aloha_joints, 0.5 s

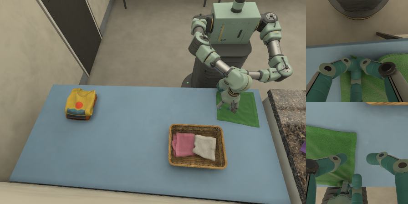R joints 110 11 -113 61 -95 102 -47, 609 -85 964, 0 0 -100, -51 -86 0, 37, tips 0 -27 146, 22 13 146, -23 13 146. L joints 78 9 -85 98 -130 117 165, 400 -35 818, -17 0 -99, -42 91 7, 0, tips 0 6 147, 1 -3 143, -7 -6 147. Torso joints 280. Base. Camera 1088 -409 1835, -49 -10 -87, -8 99 -7
[1.369, 0.149, -1.478, 1.712, -2.276, 2.043, 2.885, 0.00, 0.000, 0.006, 0.147, 0.001, -0.003, 0.143, -0.007, -0.006, 0.147, 1.919, 0.192, -1.967, 1.057, -1.665, 1.774, -0.818, 0.26, 0.000, -0.027, 0.146, 0.022, 0.013, 0.146, -0.023, 0.013, 0.146, 0.280, 0.000, 0.000, 0.000]

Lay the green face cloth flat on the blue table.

[1.387, 0.151, -1.470, 1.727, -2.269, 2.053, 2.885, 0.28, 0.000, 0.030, 0.146, 0.023, -0.014, 0.146, -0.026, -0.015, 0.146, 1.920, 0.193, -1.967, 1.059, -1.665, 1.773, -0.817, 0.26, 0.000, -0.027, 0.146, 0.023, 0.013, 0.146, -0.023, 0.013, 0.146, 0.280, 0.000, 0.000, 0.000]
